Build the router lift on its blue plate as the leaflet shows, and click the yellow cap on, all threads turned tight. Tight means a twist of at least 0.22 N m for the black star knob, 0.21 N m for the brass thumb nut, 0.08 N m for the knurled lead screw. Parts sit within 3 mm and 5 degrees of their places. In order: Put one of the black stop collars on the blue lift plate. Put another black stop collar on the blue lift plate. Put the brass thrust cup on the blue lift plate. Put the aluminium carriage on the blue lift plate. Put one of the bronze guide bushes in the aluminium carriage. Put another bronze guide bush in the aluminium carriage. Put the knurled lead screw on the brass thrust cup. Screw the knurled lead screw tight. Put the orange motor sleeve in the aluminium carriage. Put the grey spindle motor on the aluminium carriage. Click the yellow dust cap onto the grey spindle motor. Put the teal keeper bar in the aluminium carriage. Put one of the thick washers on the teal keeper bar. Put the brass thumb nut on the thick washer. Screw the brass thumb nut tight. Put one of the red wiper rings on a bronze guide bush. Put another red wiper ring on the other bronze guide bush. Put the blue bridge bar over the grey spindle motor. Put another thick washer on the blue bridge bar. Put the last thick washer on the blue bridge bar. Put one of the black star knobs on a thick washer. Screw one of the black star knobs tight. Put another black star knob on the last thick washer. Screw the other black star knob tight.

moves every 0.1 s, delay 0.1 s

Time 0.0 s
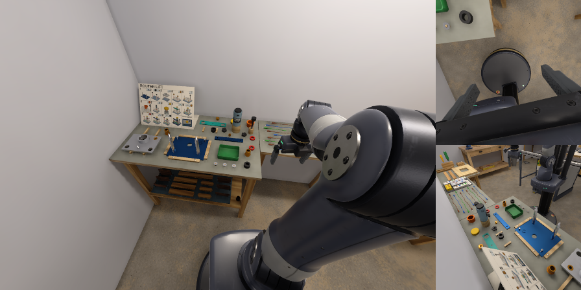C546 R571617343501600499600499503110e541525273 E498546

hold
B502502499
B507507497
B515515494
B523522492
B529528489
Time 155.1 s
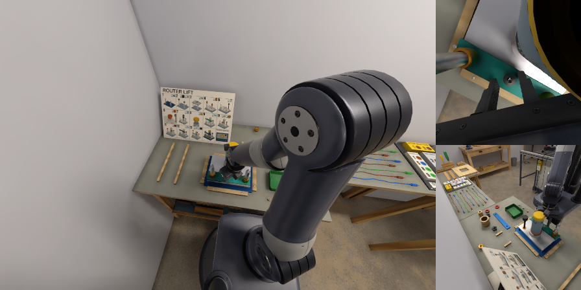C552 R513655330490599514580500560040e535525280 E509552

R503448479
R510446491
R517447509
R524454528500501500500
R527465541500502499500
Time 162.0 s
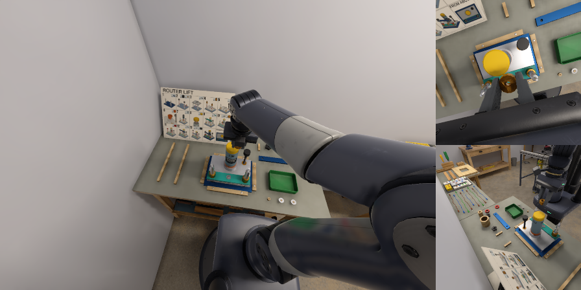C552 R519617339505598521598498481027e544523257 E509552

R487557481
R492559488500501501500
R496559493
R498550496
R499537498
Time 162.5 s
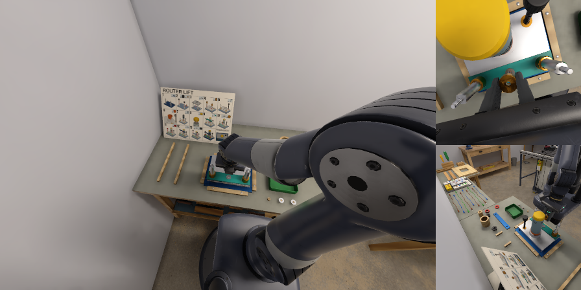C552 R515646332505598520598499481027e537523270 E509552

R500519499
R501505499
hold
hold
hold
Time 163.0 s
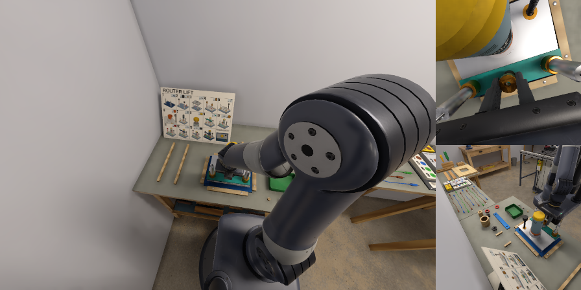C552 R514654332505598520598499481027e532525279 E509552

hold
R501500501
hold
hold
R501499500
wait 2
R501504500
R501509499
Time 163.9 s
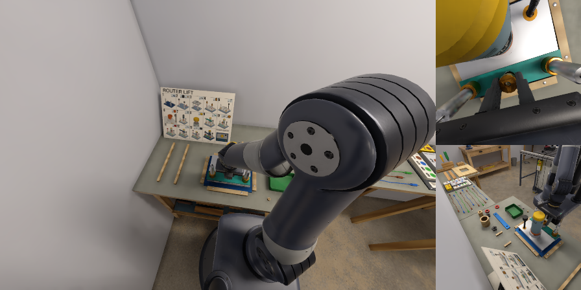C552 R514654333505598520598499481027e532526281 E509552

R501511499
R500509500
R500505500
hold
hold
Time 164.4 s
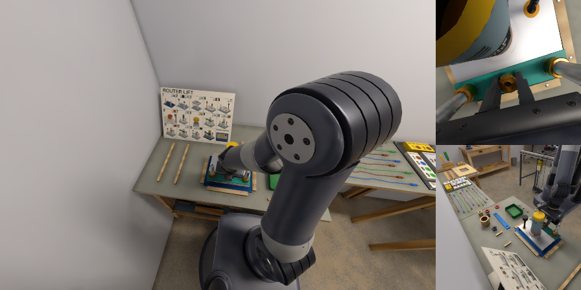C552 R514658332505598520598499481027e530527284 E509552

R500501500500521506500
R500501500501542511500
R500500500502549515500
R500500500503550517506
R500499500503551516500
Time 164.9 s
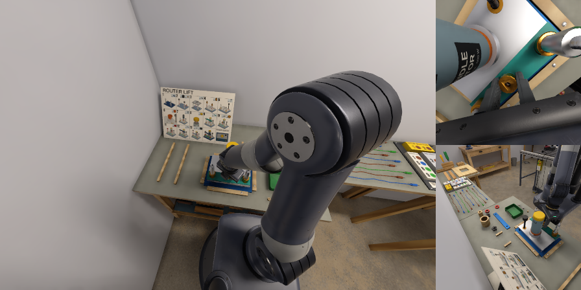C552 R515659332502598519562514423028e531527284 E509552

R500499500502551514500
R500499500501551514500
R500499500502551515500
R500499500503546514500
R501498500504543512500
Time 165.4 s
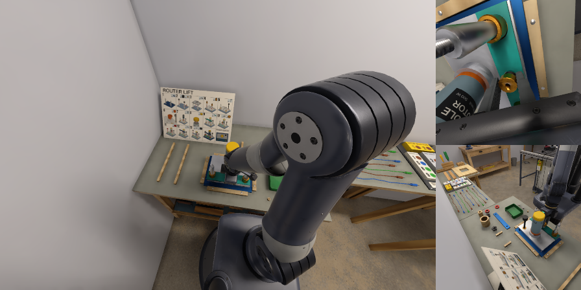C552 R514659332496597524469522407029e532526283 E509552

R501498500503532508500
R501498500501515504500
R501499500501504501500
hold
hold
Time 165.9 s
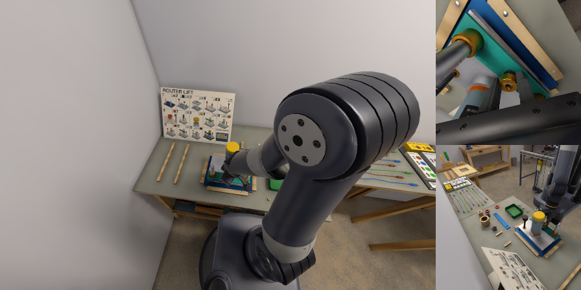C552 R514659333496596528442521421029e532526283 E509552

hold
R501499500500500500510
hold
hold
hold
R501499499499491497500
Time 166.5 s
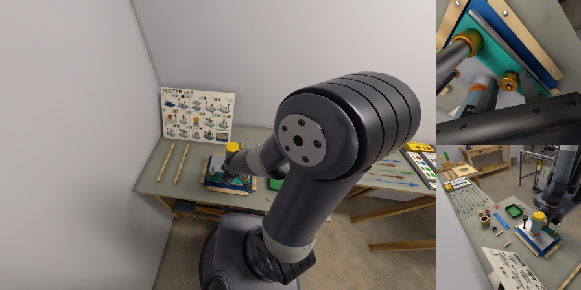C552 R514658333496596528442521421039e532526283 E509552

R501499499498474493500
R500499499497461490500
R500499500497453487500
R501499500499447485500
R501499500500444485500
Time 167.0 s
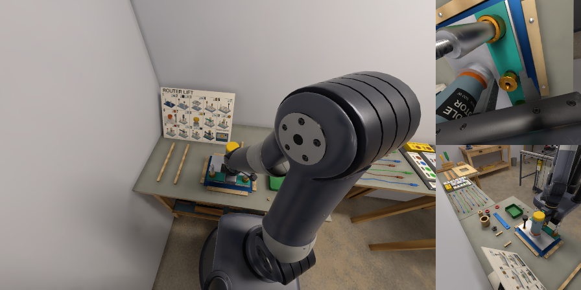C552 R514658332498598522504522402039e532526283 E509552

R501500499500444486500
R501500499499444486500
R501500499499445485500
R501500500499446486500
R501499500498446487500
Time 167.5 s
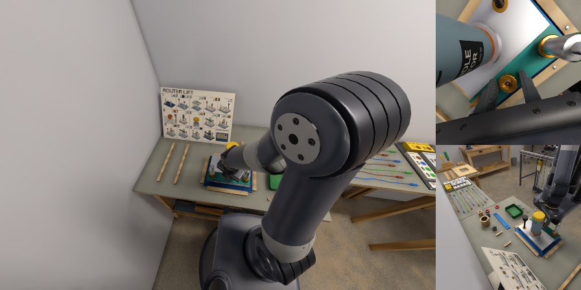C552 R514658332503598520591506458039e531527284 E509552

R501499500497445487500
R500500500497445487500
R500500500497445486500
R501500499497444486500
R501500499496444486500
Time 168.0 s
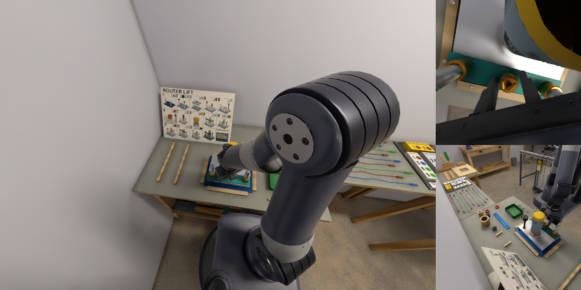C552 R514658332507598519586484549039e530527284 E509552

R501499499495444486500
R501499500496443485500
R501500500499443484500
R501500500500444485500
R501499500500445485500
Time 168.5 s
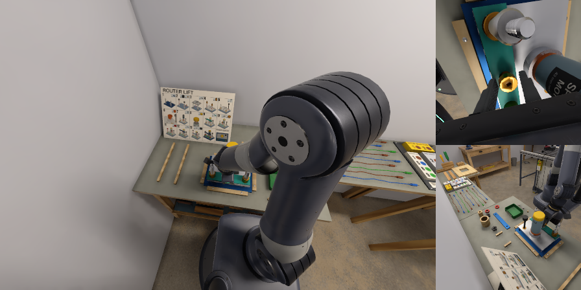C552 R515658332513596524480479596039e528527284 E509552

R501499501500445486500
R501500500499447486500
R500499500499448486500
R500499499499448487500
R501500500498451489500
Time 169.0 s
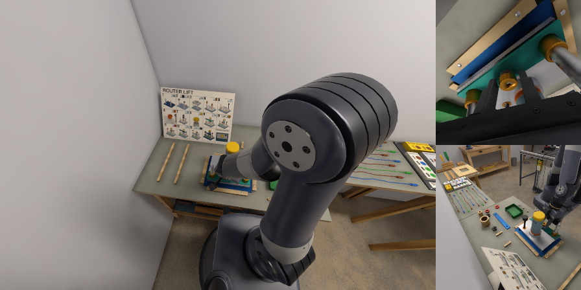C552 R515658333508594534405498530039e529527282 E509552

R501500500498455489500
R500499500499464491486
R500499500499482496500
hold
hold
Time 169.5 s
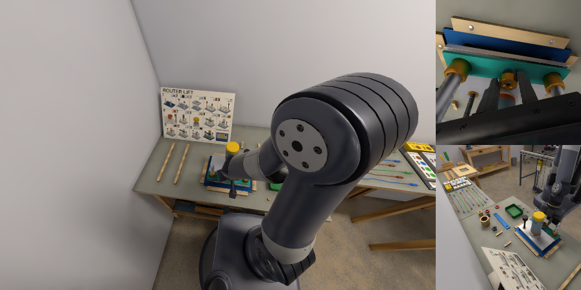C552 R514658333501594534405512470028e531526282 E509552

R501500500500500500500
R501500500500500500495
hold
hold
R501500500501518504500
R501500500502537509500
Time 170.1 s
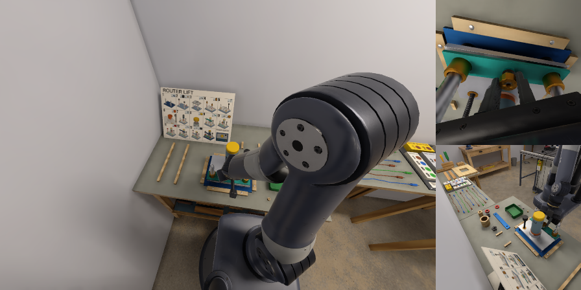C552 R514658333501594534405511470028e531526282 E509552

R501500500502546511500
R501499500502550512500
R501499500502552513500
R501500500502553515500
R501500499502554515500
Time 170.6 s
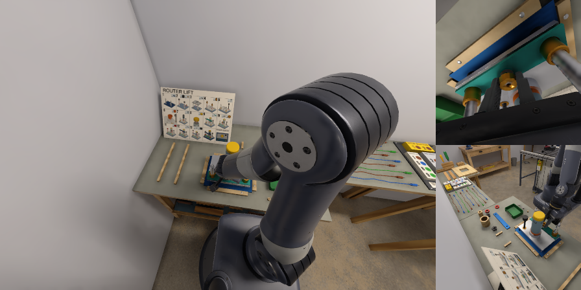C552 R515658333512594532421490561028e528527283 E509552

R501500500501555515500
R500500500501555516500
R500500500502556516500
R500500500504557516500
R500500500506557515500
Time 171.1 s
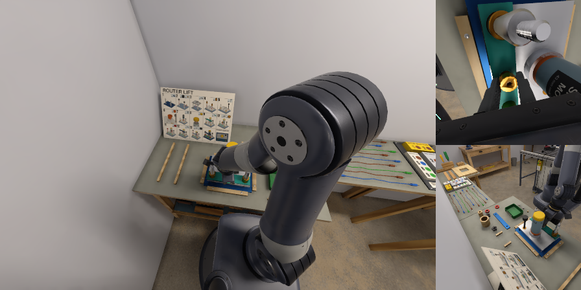C552 R515658332512597519518479596029e528527285 E509552

R501499500506557515500
R501499500505556515500
R501499500504555514500
R501499500503555514500
R501500500502554513500
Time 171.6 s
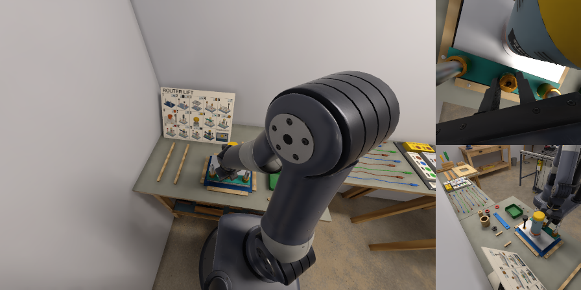C552 R515658332506598519596489526028e530527284 E509552

R501500500502555513500
R500500500502555513500
R500499500502555514500
R500499500502555515500
R500500500502556516500
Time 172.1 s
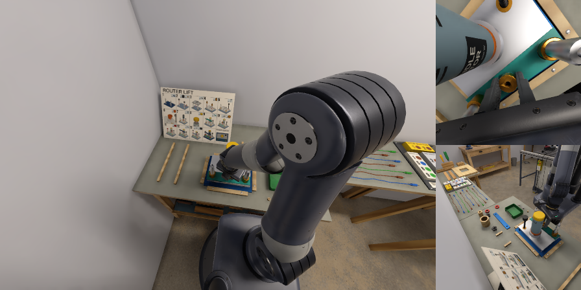C552 R515658332503598519577510437028e531527284 E509552

R500500500502556516500
R500500500501556516500
R500499501502552515500
R500499501503547513500
R500499501504542511500
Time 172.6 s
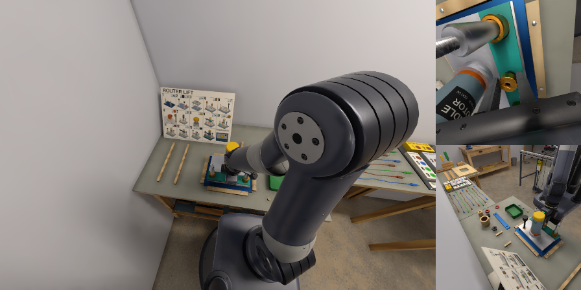C552 R514658332496597523480521404029e532526283 E509552

R500499501503526507500
hold
hold
R501499500500500500500
hold
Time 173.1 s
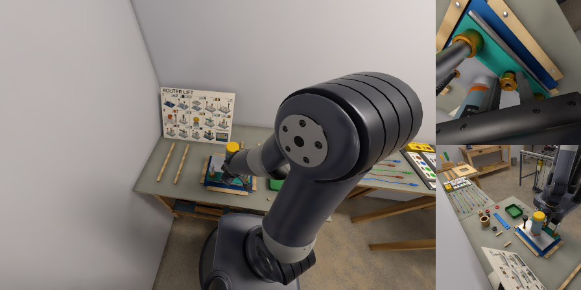C552 R514658332496596528442521421029e532526282 E509552

hold
R501499500500500500510
hold
hold
hold
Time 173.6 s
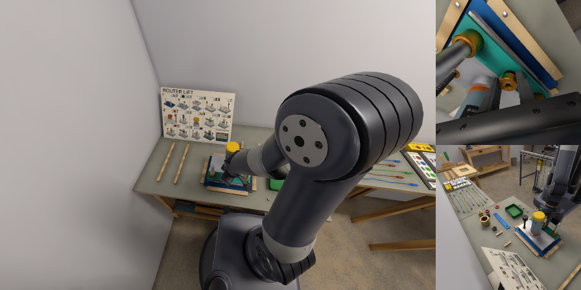C552 R514658332496596528441520422029e532526282 E509552

hold
hold
R501500500500498499500
R500500500499484495500
R500500499498467491500
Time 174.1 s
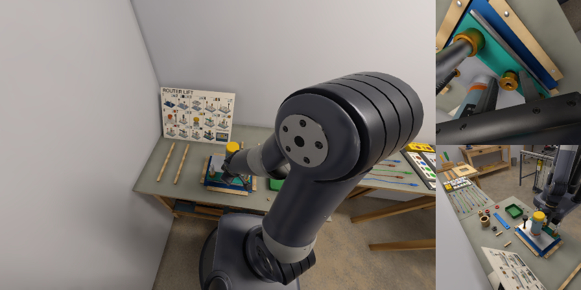C552 R514658333497596527451522416039e532526283 E509552

R501500499497458489500
R501500499498451487500
R501500500499445485500
R501499500500443485500
R501499499500444486500
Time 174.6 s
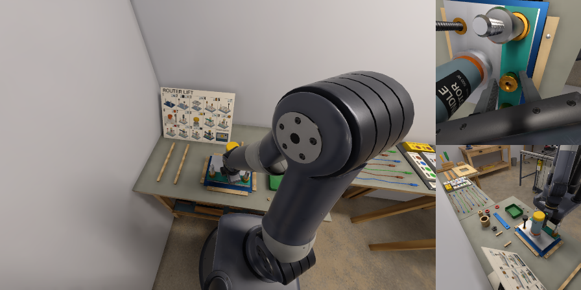C552 R514658332500598521545519412039e532527284 E509552

R501500499499444486500
R501500500498444485500
R501500500498445486500
R500500500498446487500
R501500500498446487500
